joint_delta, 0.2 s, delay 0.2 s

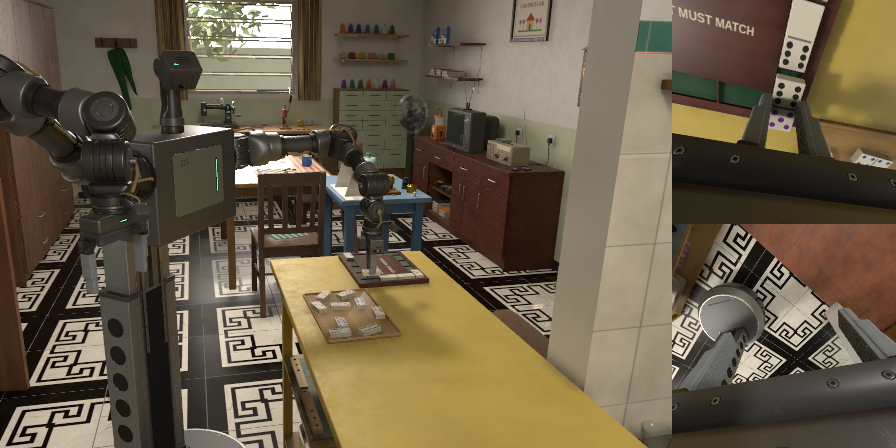R joints -2 129 -1 115 -69 33 122, 353 -541 345, 0 0 -100, 0 -100 0, 110. L joints 97 54 -123 99 -63 0 -8, 482 432 55, 0 0 -100, 61 -79 0, 26. Torso joints 802. Base. Camera 1114 -1291 734, -39 88 -28, 91 41 2

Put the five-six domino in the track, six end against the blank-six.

R501500500501500500500500 L476498500488522491491474
